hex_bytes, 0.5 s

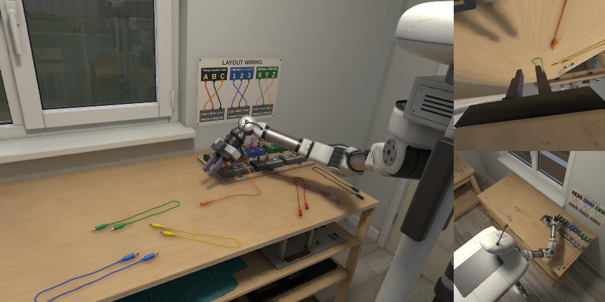R -30 530 982, -60 68 -42, 57 0 -82, 26. Base. Camera 616, 3 41 91, 100 -7 0

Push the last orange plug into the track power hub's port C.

8968588CD81778082AC43800800800
